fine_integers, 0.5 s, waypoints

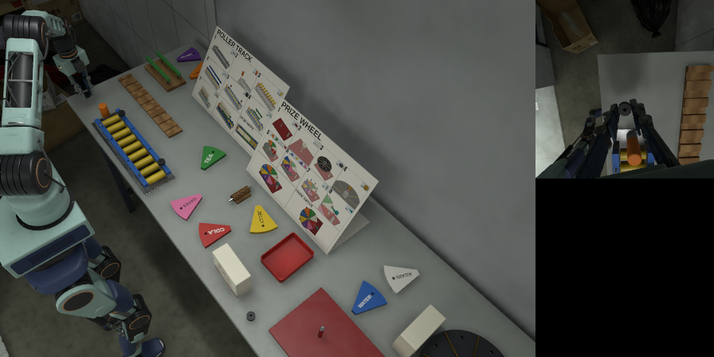R 335 544 79, 1 1 -100, 97 24 1, 25. Base. Camera 100 -856 1223, 37 46 -80, 79 -62 1
33489,54397,7908,19339,24732,240,2465,0,0,0

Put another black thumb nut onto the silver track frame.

32309,46955,11548,2493,31212,59,1623,-1,-13,0
